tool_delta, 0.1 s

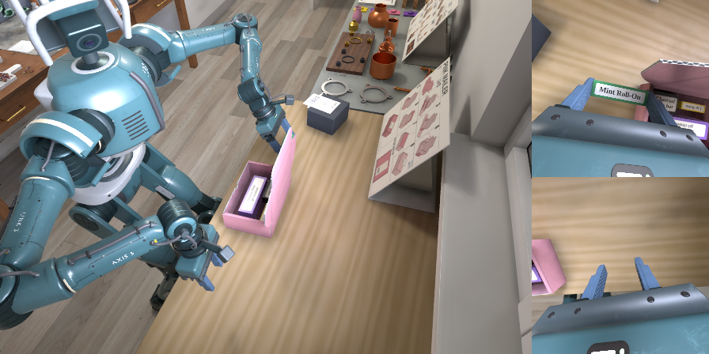R -159 736 376, 16 99 -3, -23 1 -97, 50. L 25 756 824, 47 87 -15, -31 0 -95, 87. Base. Camera 862, -4 74 67, 100 5 0

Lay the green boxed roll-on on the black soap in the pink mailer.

R500500500 L500556500500500499496 B500500500
